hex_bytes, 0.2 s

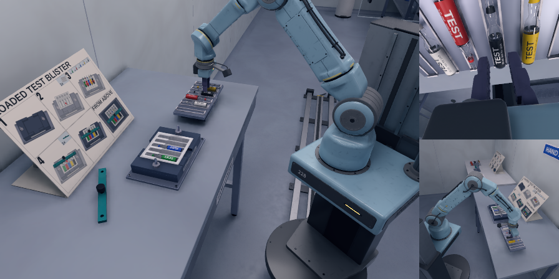R -17 589 1098, -1 100 0, 29 0 96, 23. Base. Camera 680, 0 61 79, 100 0 0

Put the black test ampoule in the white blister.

7F98028887FD7F280EAF3800800800
